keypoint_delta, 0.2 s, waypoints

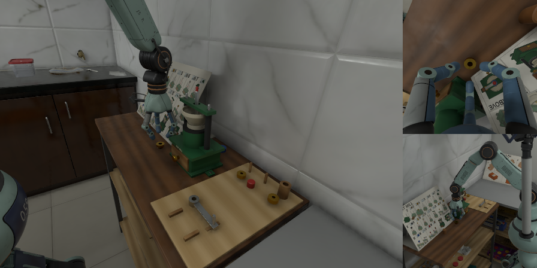R -135 333 652, 0 100 -1, 66 1 75, 44, tips 0 -30 147, 26 15 147, -26 15 147. Base. Camera 394, 2 45 89, 100 -4 0

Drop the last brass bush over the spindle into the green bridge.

R500504500497499497503499504t500499500i500500500m500500500 B500500500
